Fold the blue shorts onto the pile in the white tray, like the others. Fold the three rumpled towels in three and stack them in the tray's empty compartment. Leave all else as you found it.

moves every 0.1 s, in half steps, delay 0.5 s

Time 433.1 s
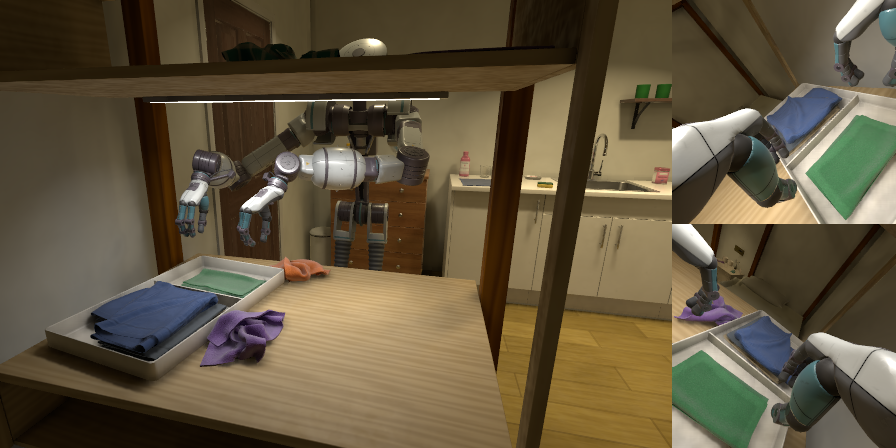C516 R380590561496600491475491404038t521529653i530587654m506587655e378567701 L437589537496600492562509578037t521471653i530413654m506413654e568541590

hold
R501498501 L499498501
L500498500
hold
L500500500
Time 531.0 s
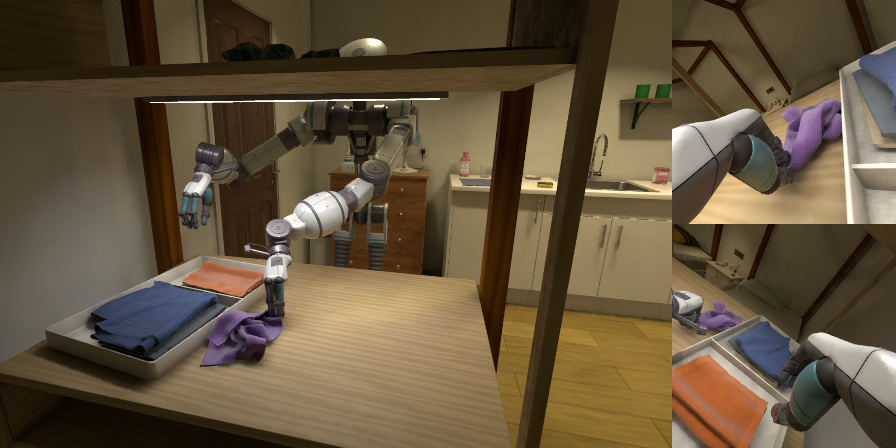C516 R382587561497600492475491403038t521529653i530587654m506587655e378566700 L455635493506595469484531594000t521455654i531439655m506440654e534558606

L507456510
L508458512
L508458509
L503472506
hold
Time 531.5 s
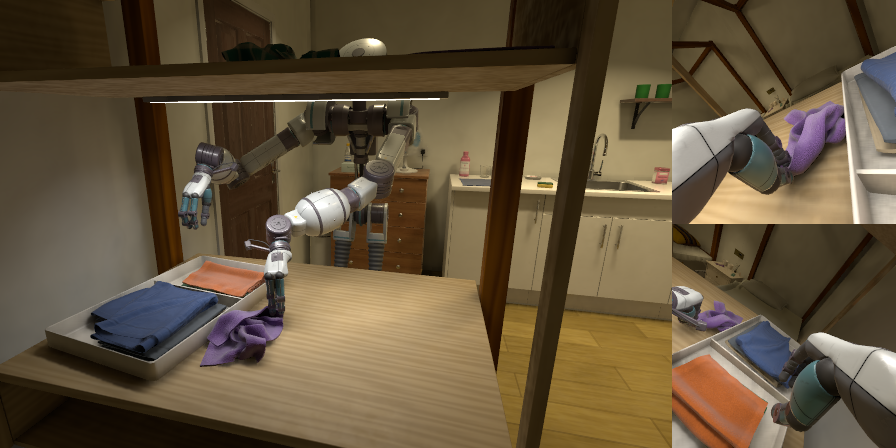C516 R382587561497600492475491403038t521529653i530587654m506587655e378566700 L456630494506595469484532594000t521455654i531439655m506440654e538557603

hold
hold
hold
R514494503493490501500t500498500i500502500m500502500 L503472500497506500500
R527488505484478501500t500497500i500503500m500504500 L508446500494510500500
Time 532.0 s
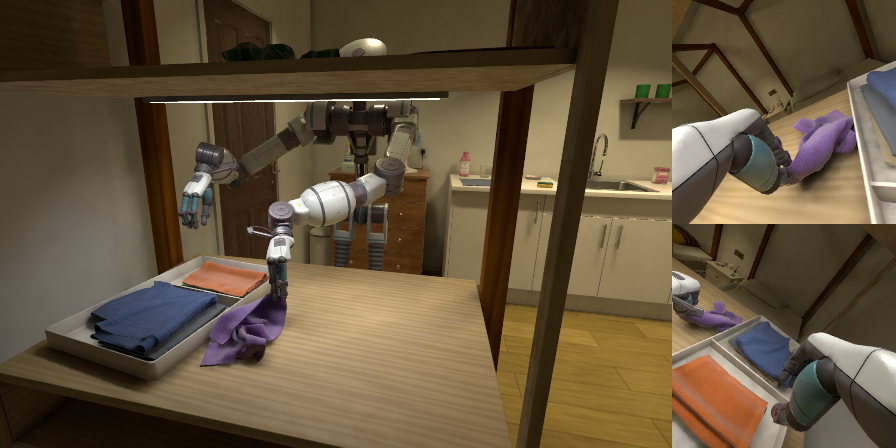C516 R382587561497600492475491403038t521529653i530587654m506587655e378566700 L458621497506595469484531594000t521455654i531439655m506440654e547554599

R534484510480472499500t500497500 L511430500494514500500e558474474
R532486511480472499500e485494543 L510434502494514500500e555472477
R531490510480472499500 L508434500494514500500e552474479
R528490507480472499500 L508436500496514501500e549476482
R529488505480472499500 L507434499496514501500e547474484
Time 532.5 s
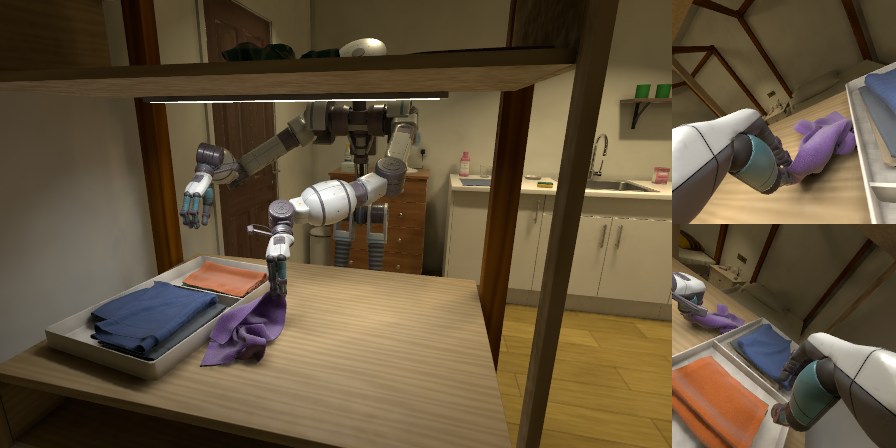C516 R385586561497599487483486402041t521527653i530589654m506589655e377566703 L458616496505594467488533593000t521455654i531439655m506440654e552553597

R529486505482476498500 L508434500494514500500e543474485
R529490505486488491500 L511442503494514500500e544478486
R527492503494500484500 L511446506494514503500e547482489
R524494500499510479500 L512450508494514503500e549484491
R521492497501518475500 L511456509494514503500e548484494
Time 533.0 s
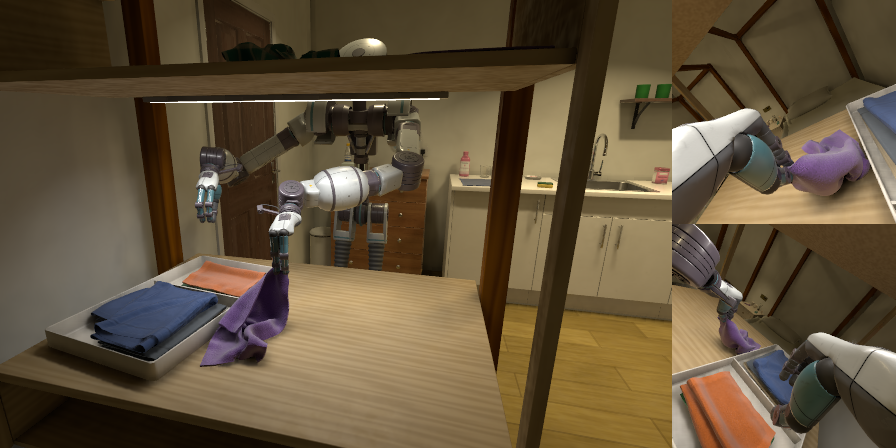C516 R393582562502595469507469405044t521526653i530590654m506591655e375565713 L460598497500592462500538592000t521455654i531439655m506440654e565546592

R523494498503520473500 L512460510494514503500e547486495
R521494499503520473500 L512458510494516503500e547484498
R521492499504520475500 L512454510493516504500e547482498
R521494499504522475500 L514454509494514503500
R524498500504522475500 L512460510494514503500
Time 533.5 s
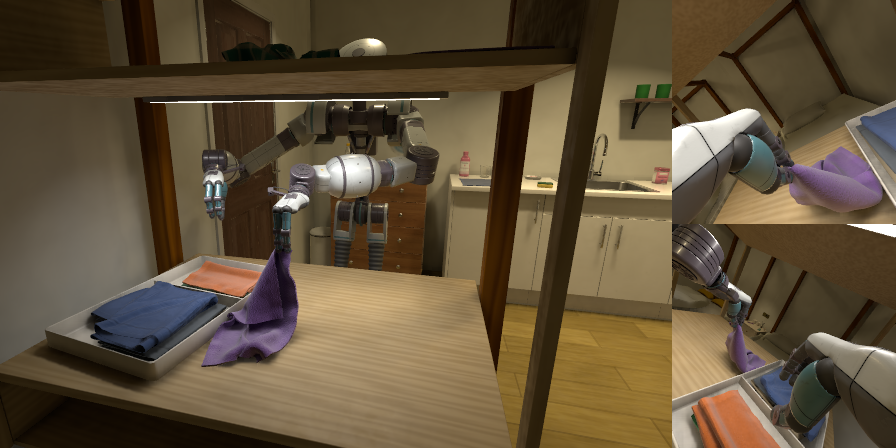C516 R401580562515592463501463407044t521526653i530590654m506591655e376569715 L463584498494590457511544589000t521455654i531439655m506440654e577541589

R521496499504520475500 L511458509494516503500
R521492499504520475500 L512456510494516503500
R523494501504520475500 L512454510494514503500e541478497
R524496500503520473500 L512456510494514503500e540478499
R523496498501522475500 L512456510493516501500e540480502
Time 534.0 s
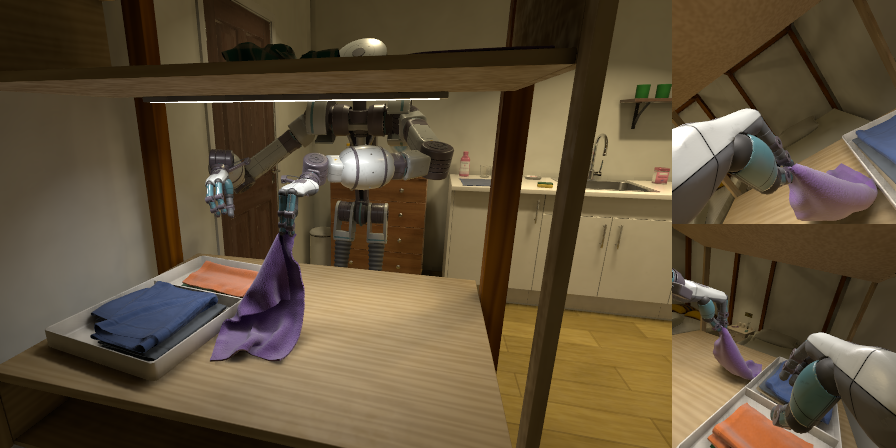C516 R407578562530587462475468409044t521526653i530590654m506591655e382576715 L465573501486587453521549584000t521455654i531439655m506440654e588537588

R523492498502522476500 L511456509491516502500e538480503
R525496501504520475500 L514458509493514504500
R523496501504520475500 L512458510494514503500
R523494501504520475500 L514454509494516503500
R524494500502520476500 L509454510494516503500
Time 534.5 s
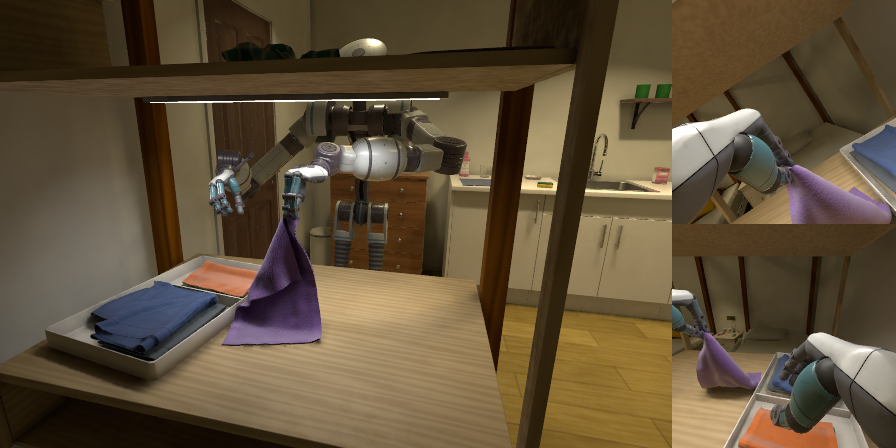C516 R413576562542579457452479415044t521526653i530590654m506591655e389585713 L468561504478584450532555577000t521454654i531439655m506440654e599532588

R527496500501516475500 L514458512494516503500
R537496496497504476500 L516452520487520501500e546476509
R544494492491492478500 L523444528482524501500e558474512
R549494491485484478500 L524442535479526501500e560476515
R549496491484482480500 L525446536480526499500
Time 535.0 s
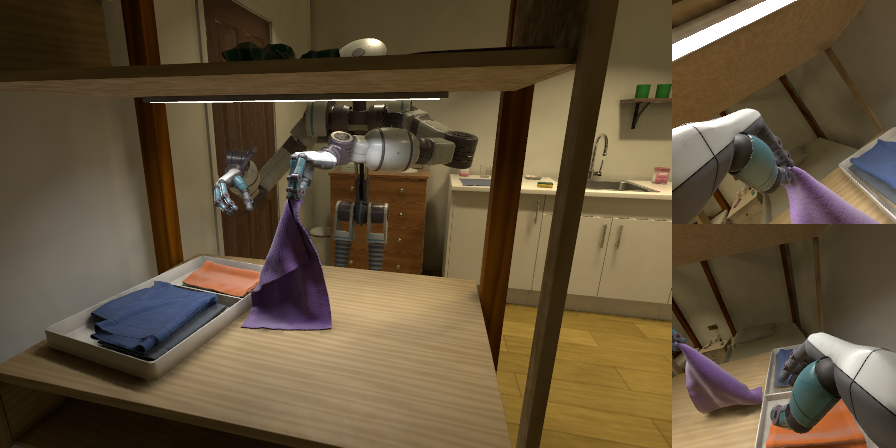C516 R420574561551570450434495425044t521526653i530590654m506591655e399594710 L471549506470580448540560569000t521454654i531439654m506440654e608528589

R549494491483482478500 L524442535480526499500
R550494489483484478500 L524440532479526501500
R550498489484484477500 L524446532479526501500
R551496491485484478500 L524446532480526499500
R550494489485484478500 L524442532480526499500
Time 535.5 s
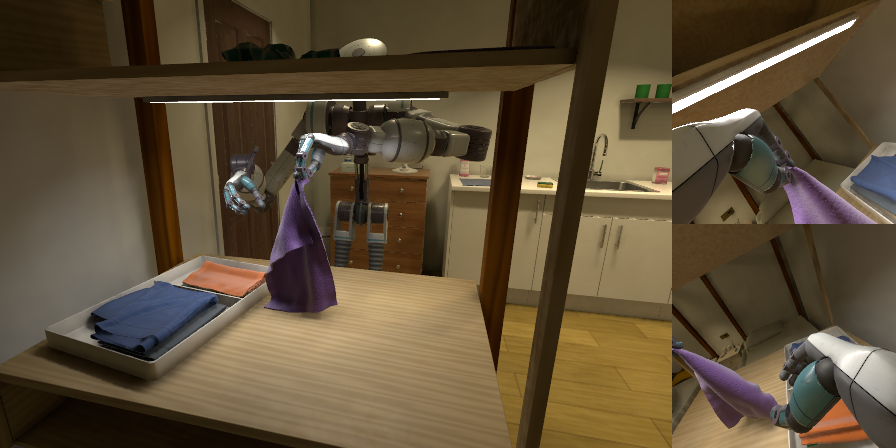C516 R432572560567553449438502421044t521526653i530590654m506591655e406600709 L476535514459572444553569549000t521454654i531439654m506441654e622522593

R546496491484484480500 L521444529482526501500
R530498494489490485500 L513468518489516500500
L505488506
L499500501500502500500
L499500499
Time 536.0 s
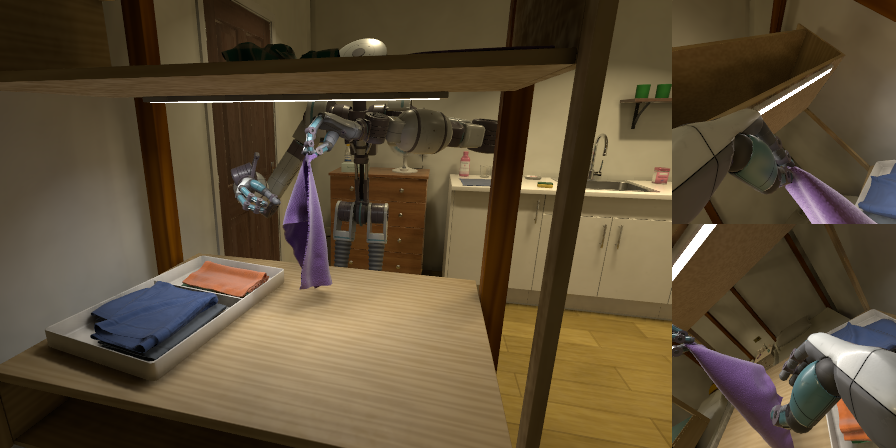C516 R444570557582534453450501414044t521526653i530590654m506591655e412603709 L481521521448562441561575525000t521454654i531439654m506441654e633517597

hold
hold
L500500500
hold
R499502499
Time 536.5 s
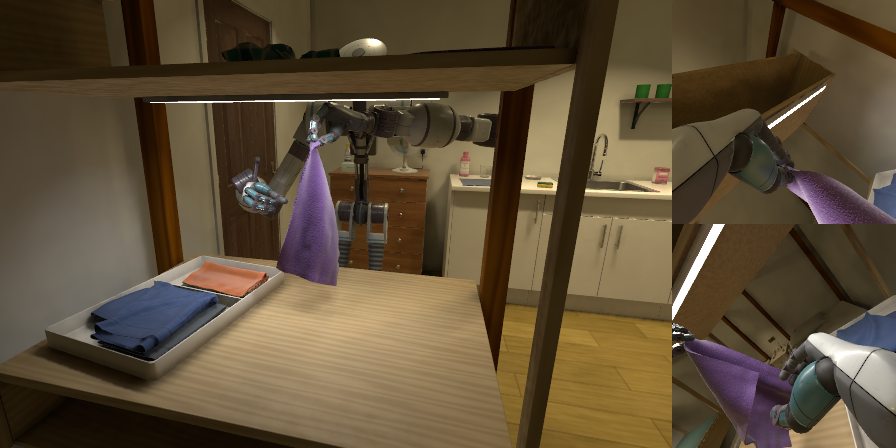C516 R450569556587524456455500411044t521526653i530590654m506591655e415605708 L483515525442558443563577513000t521454654i531439654m506441654e638513599

hold
R500500500
hold
hold
hold
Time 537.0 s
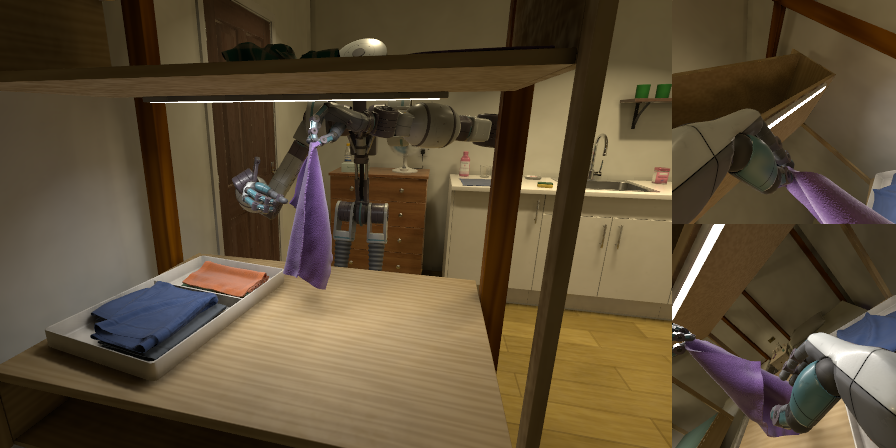C516 R450569556587524456455500411044t521526653i530590654m506591655e415605708 L483515525442558443563577514000t521454654i531439654m506441654e638513599

hold
hold
hold
hold
hold
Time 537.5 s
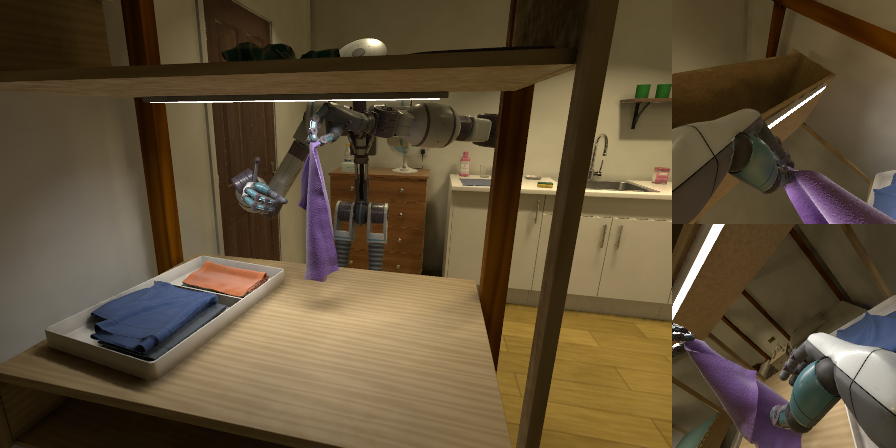C516 R450569556587524456455500411044t521526653i530590654m506591655e415605708 L483515525442558443563577514000t521454654i531439654m506441654e638513599

hold
hold
hold
hold
hold
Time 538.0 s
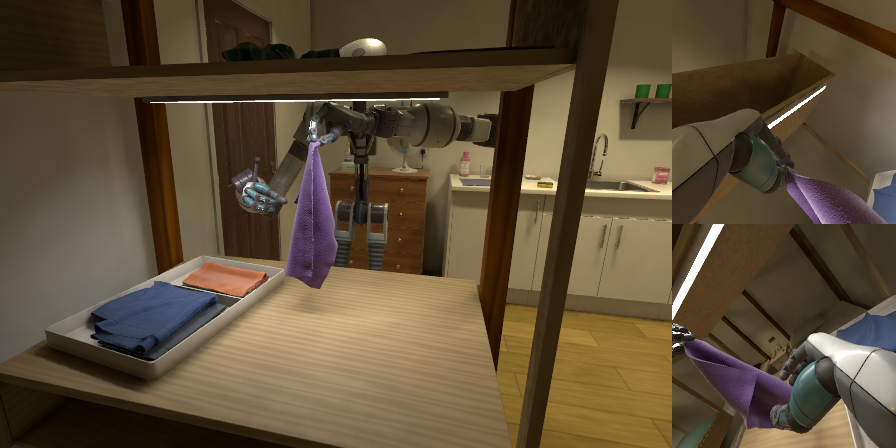C516 R450569556587524456455500411044t521526653i530590654m506591655e415605708 L483515525442558443563577514000t521454654i531439654m506441654e638513599

hold
hold
hold
hold
hold
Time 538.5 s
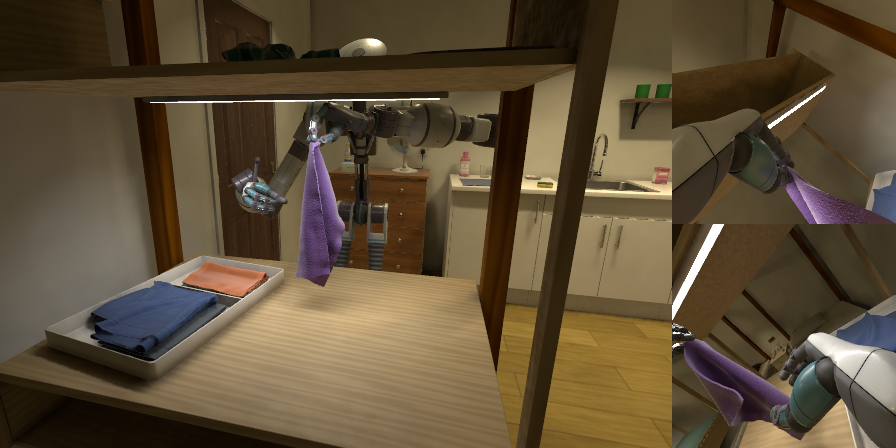C516 R450569556587524456455500411044t521526653i530590654m506591655e415605708 L483515525442558443563577514000t521454654i531439654m506441654e638513599

hold
hold
hold
hold
hold
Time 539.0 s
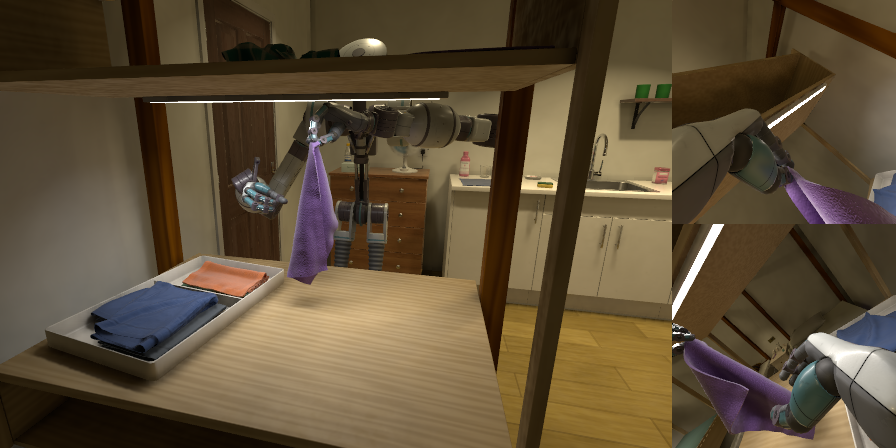C516 R450569556587524456455500411044t521526653i530590654m506591655e415605708 L483515525442558443563577514000t521454654i531439654m506441654e638513599

hold
hold
hold
hold
hold
